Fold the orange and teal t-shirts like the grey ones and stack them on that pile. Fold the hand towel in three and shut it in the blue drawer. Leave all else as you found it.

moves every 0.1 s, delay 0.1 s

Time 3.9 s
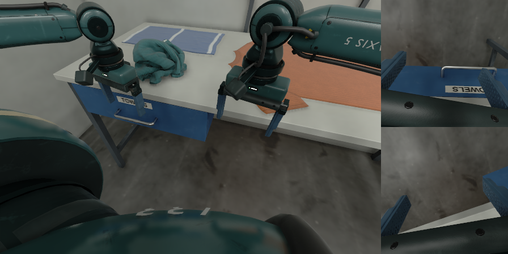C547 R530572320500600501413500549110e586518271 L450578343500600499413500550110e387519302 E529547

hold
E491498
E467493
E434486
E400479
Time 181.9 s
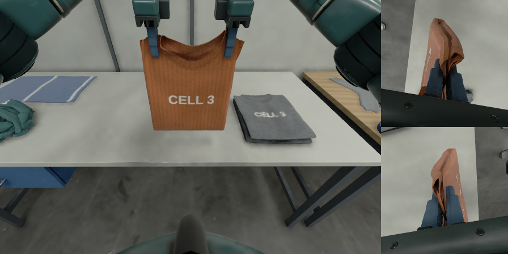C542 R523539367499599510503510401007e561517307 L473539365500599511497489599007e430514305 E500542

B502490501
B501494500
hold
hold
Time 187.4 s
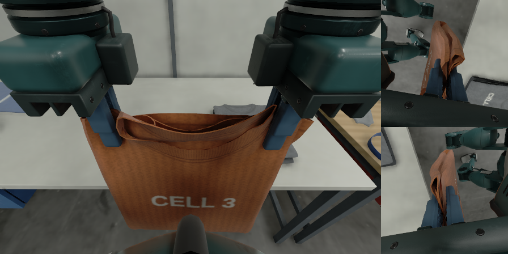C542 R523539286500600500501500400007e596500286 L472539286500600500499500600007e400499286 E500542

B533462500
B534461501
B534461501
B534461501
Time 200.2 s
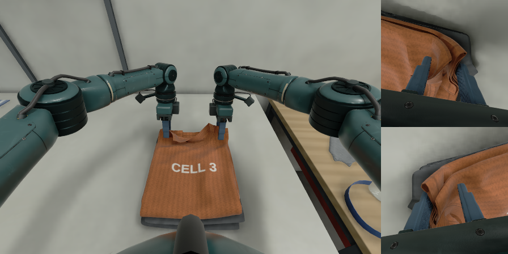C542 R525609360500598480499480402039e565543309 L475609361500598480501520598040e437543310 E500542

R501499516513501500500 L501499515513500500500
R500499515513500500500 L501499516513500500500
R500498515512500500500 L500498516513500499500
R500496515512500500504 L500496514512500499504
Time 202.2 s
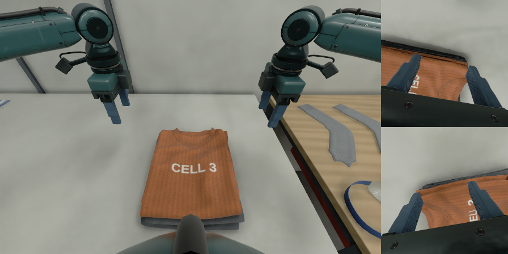C542 R552570339500600501498501400069e606521289 L448570340500600501501499600070e393520292 E500542

hold
hold
hold
B500501500
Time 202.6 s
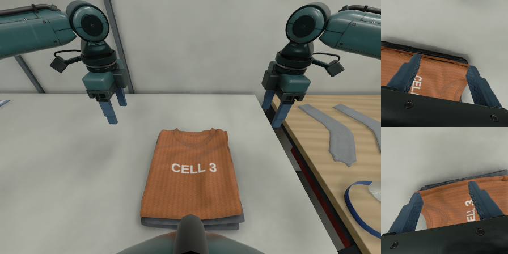C542 R552570338500600500498500400069e607521287 L447570340500600500501500600070e392520290 E500542

R500501500 B499502500
B499503500
B499504500
B499506500
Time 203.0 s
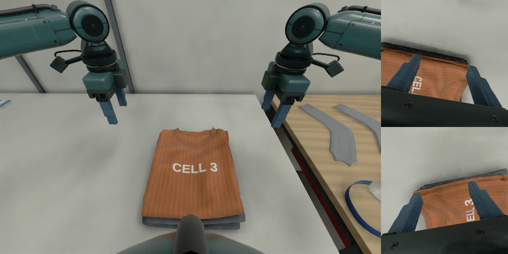C542 R552570338500600500498500400069e607521288 L447570340500600500501500600070e392520291 E500542

B499507500
B499509500
B498510500
B498511500
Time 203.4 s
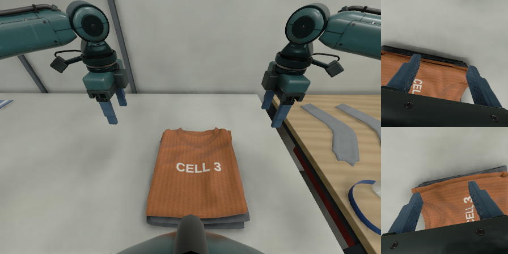C542 R552570338500600500498500400069e607521288 L447570340500600500501500600070e393520290 E500542

B498512500
B498513499
B497515499
B497516500
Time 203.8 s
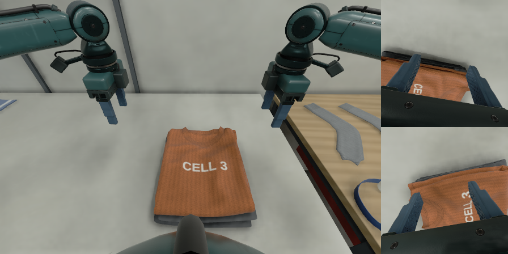C542 R552570338500600500498500400069e607521288 L447570340500600500501500600070e393520290 E500542

B497517500
B496518500
B496519500
B496520500
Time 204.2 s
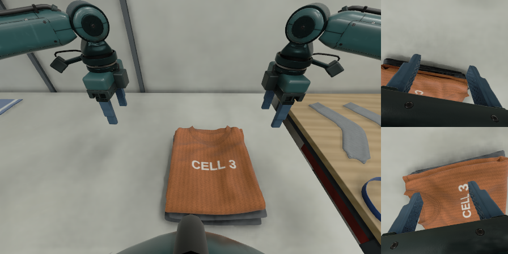C542 R552570338500600500498500400069e608521288 L447570340500600500501500600070e393520291 E500542

B496522499
B496523499
B496524500
B495525500
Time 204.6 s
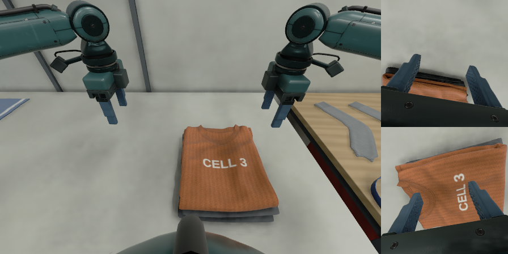C542 R552570338500600500498500400069e608521288 L447570340500600500501500600070e393520291 E500542

B495526500
B495527499
B495528499
B495529500
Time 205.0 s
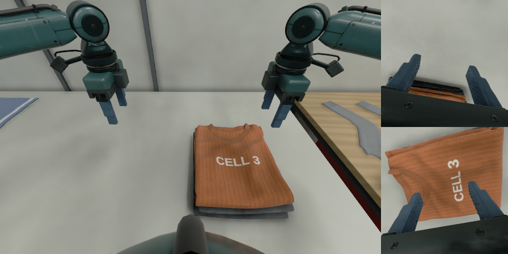C542 R552570338500600500498500400069e608521288 L447570340500600500501500600070e394520291 E500542

B494530500
B494531500
B494532499
B494533499
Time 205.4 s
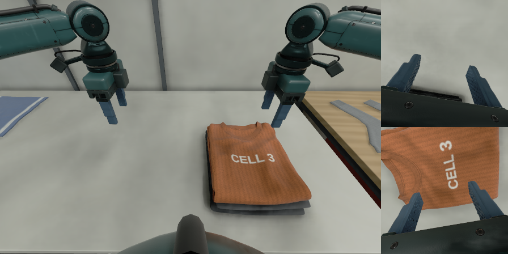C542 R552570338500600500498500400069e608521288 L447570340500600500501500600070e394520291 E500542

B494533499
B494534500
B493535500
B493536500
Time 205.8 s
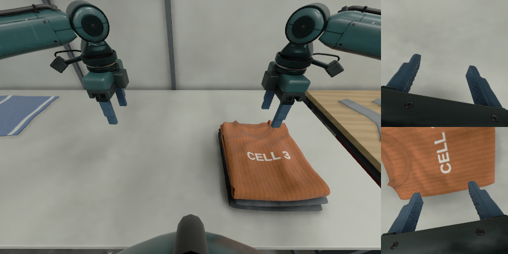C542 R552570338500600500498500400069e609521288 L447570340500600500501500600070e394520291 E500542

B493536499
B494537499
B493537499
B493538500
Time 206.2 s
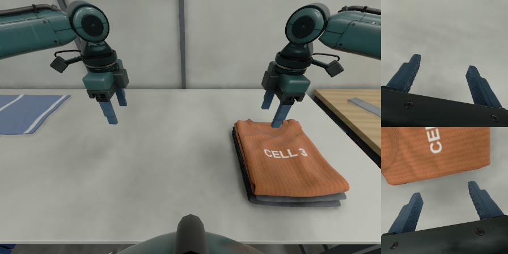C542 R552570338500600500498500400069e609521288 L447570340500600500501500600070e394520291 E500542

B493539500
B493539499
B492539499
B492540499
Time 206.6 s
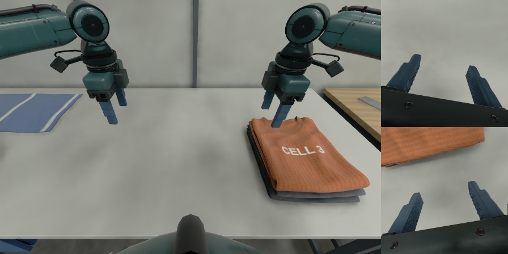C542 R552570338500600500498500400069e609521288 L447570340500600500501500600070e394520291 E500542

B493540500
B493541500
B492541500
B492541499
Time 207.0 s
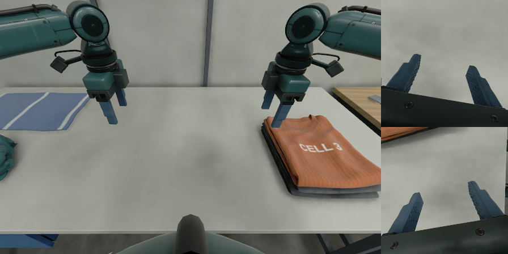C542 R552570338500600500498500400069e609521288 L447570340500600500501500600070e394520291 E500542

B492541499
B493542499
B493542499
B492542499
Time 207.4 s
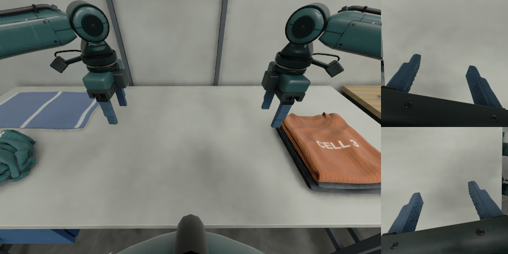C542 R552570338500600500498500400069e609521288 L447570340500600500501500600070e394520291 E500542

B492542500
B492542500
B492541499
B492541499
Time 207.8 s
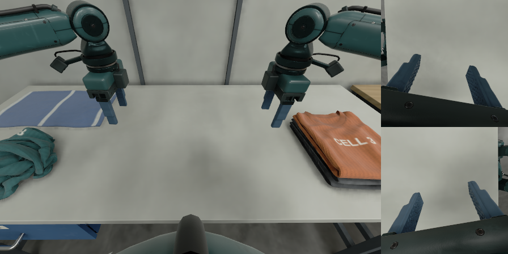C542 R552570338500600500498500400069e609521288 L447570340500600500501500600070e394520291 E500542

B492542499
B492542500
B493541500
B493541499
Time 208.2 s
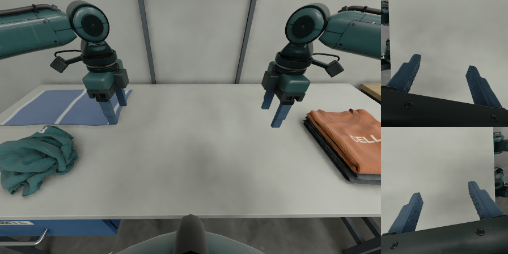C542 R552570338500600500498500400069e609521288 L447570340500600500501500600070e395520291 E500542

B492541499
B492541499
B493540500
B493540500
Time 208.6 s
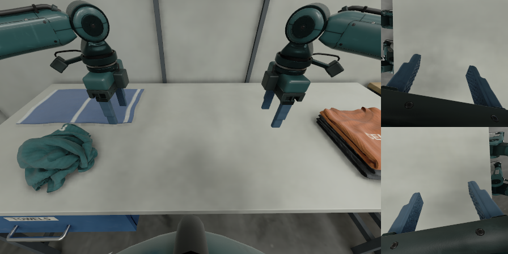C542 R552570338500600500498500400069e609521288 L447570340500600500501500600070e394520291 E500542

B493539499
B492539499
B493538499
B493538500
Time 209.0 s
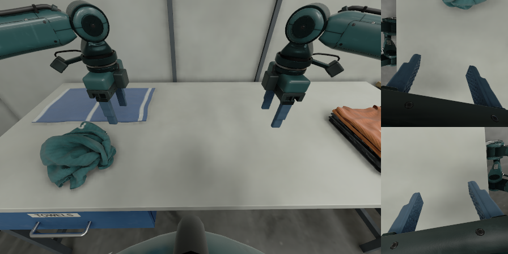C542 R552570338500600500498500400069e609521288 L447570340500600500501500600070e394520291 E500542

B493537500
B493537500
B493536499
B493535499
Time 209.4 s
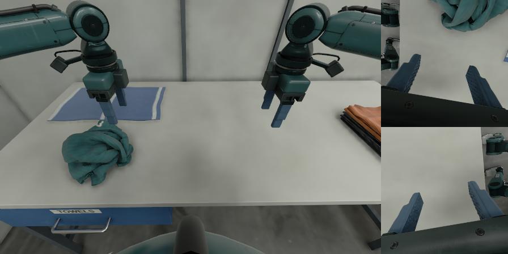C542 R552570338500600500498500400069e609521288 L447570340500600500501500600070e394520291 E500542

B494534499
B494534500
B494533500
B494532500
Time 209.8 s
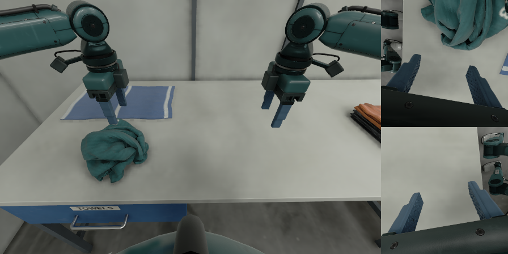C542 R552570338500600500498500400069e609521288 L447570340500600500501500600070e394520291 E500542

B494531499
B494531499
B495530499
B495528500
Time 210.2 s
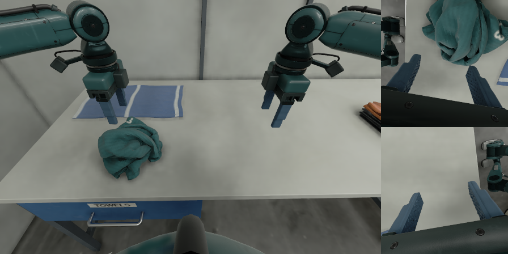C542 R552570338500600500498500400069e608521288 L447570340500600500501500600070e394520291 E500542

B495527500
B495527500
B495526499
B495524499
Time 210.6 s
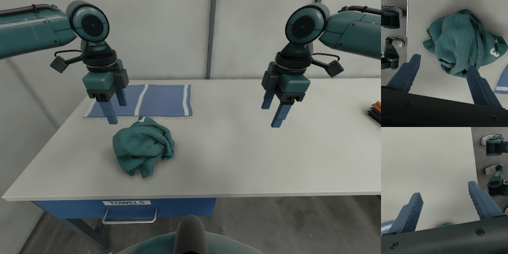C542 R552570338500600500498500400069e608521288 L447570340500600500501500600070e394520291 E500542

B496523500
B496522500
B496521500
B496520500
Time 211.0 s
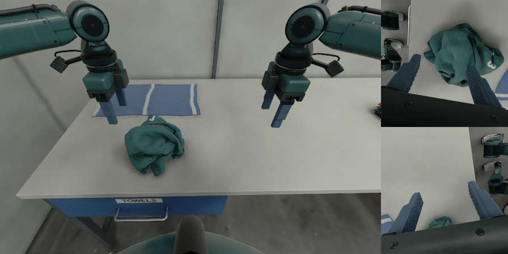C542 R552570338500600500498500400069e608521288 L447570340500600500501500600070e393520291 E500542

B497519500
B497518499
B497517499
B497515500
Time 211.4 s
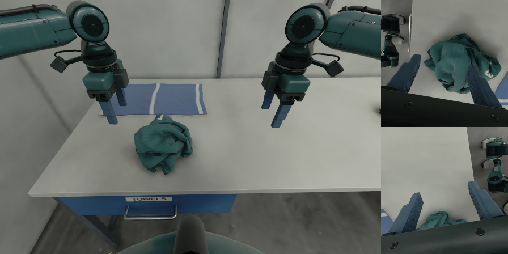C542 R552570338500600500498500400069e608521288 L447570340500600500501500600070e393520290 E500542

B497514500
B497513500
B498512500
B498510500
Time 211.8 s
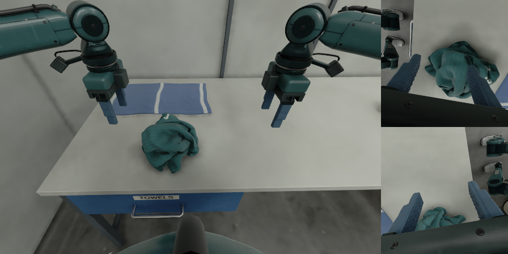C542 R552570338500600500498500400069e607521288 L447570340500600500501500600070e393520291 E500542

B498509500
B499508500
B499506500
B499505500
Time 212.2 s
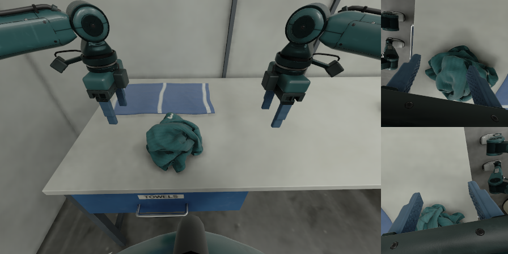C542 R552570338500600500498500400069e607521288 L447570340500600500501500600070e393520291 E500542

B499504500
hold
hold
hold
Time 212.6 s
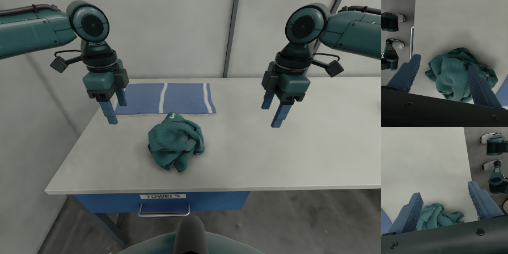C542 R552570338500600500498500400069e607521288 L447570340500600500501500600070e392520290 E500542

hold
hold
R489506499500507500500 L497503499500495500500
R478513497500515500497 L494505499500490500497
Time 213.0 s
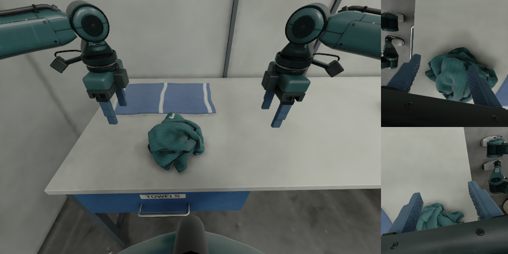C542 R552570338500600500497500400069e607521288 L447570340500600500501500600070e392520290 E500542

R473516497500517500500 L492507498500488500500
R473515497500517500496 L492507498500488500500
R473515497500517500500 L493506498501488500500
R473515497500518500500 L493506499501488500500
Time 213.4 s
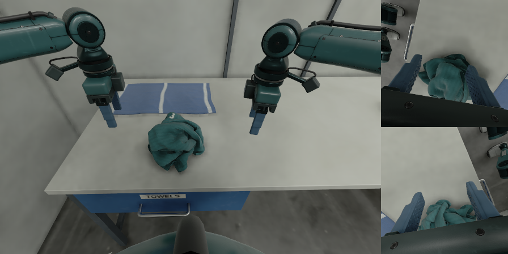C542 R540577337500600500472500404064e602522292 L444573339500600500483500599067e390521289 E500542

R474515497500518500500e483500512 L492507498500487500500
R474516497500517500497e483500511 L492507498500487500497
R474515497500517500500 L493506498500488499500
R474515497500518500500 L493506498500488499500
